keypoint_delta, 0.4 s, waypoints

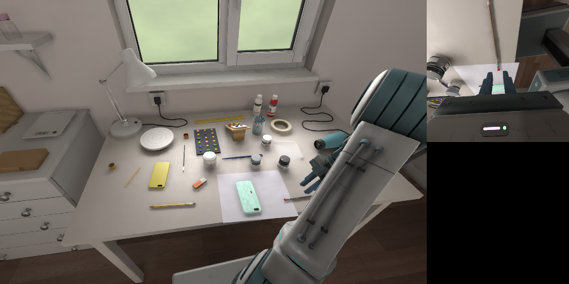R 341 594 404, -44 90 -5, 13 0 -99, 22. Base. Head -11 42. Camera 1421, 0 67 74, 100 0 0

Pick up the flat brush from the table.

R577574499439455499434455507 B500500500
